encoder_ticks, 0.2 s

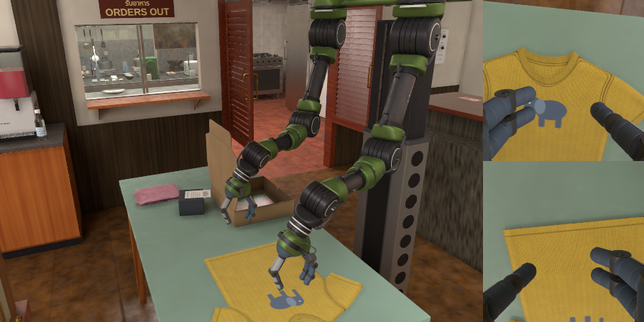R joints -29 21 70 -24 -58 -142, 603 26 155, -1 -1 -100, -100 4 0, 55, tips 0 -37 146, 12 35 147, -12 36 146. L joints 22 19 73 19 -56 150, 617 406 155, 0 0 -100, 100 -4 0, 56, tips 0 37 145, 12 -36 146, -12 -36 146. Torso joints 804. Base. Camera 1082 1131 805, -38 -86 -34, -91 42 -2
1717,2292,2841,1781,1387,432,55,0,-37,146,12,35,147,-12,36,146,2299,2263,2884,2261,1406,3756,56,0,37,145,12,-36,146,-12,-36,146,804,0,0,2048

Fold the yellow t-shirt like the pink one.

1743,2363,2727,1783,1441,426,55,0,-36,145,12,36,147,-12,35,146,2279,2338,2766,2259,1455,3760,55,0,37,145,12,-36,146,-12,-36,146,804,0,0,2048
